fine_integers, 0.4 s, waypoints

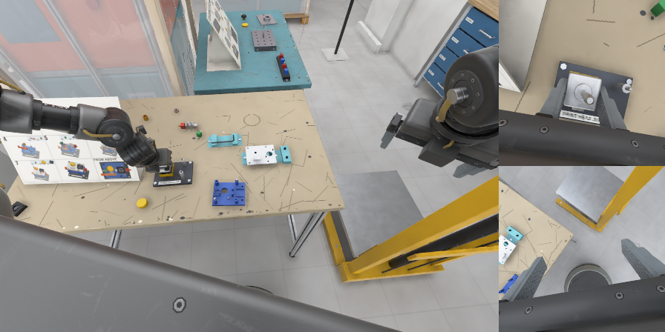R 431 -218 1261, 35 -23 -91, -38 -92 8, 110. L 493 436 922, 39 15 -91, 35 -94 0, 42. Base. Head 14 55. Camera 120 19 1575, 55 14 -82, 25 -97 0
43131,-21811,126062,28697,-5488,5870,10964,49320,43629,92172,-29504,-5264,-6448,4172,0,0,0,2513,9615

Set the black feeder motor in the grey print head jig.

43115,-21863,126055,28705,-5491,5871,10964,49351,43457,91480,-29584,-5012,-6463,3172,4,0,-2,2519,9613
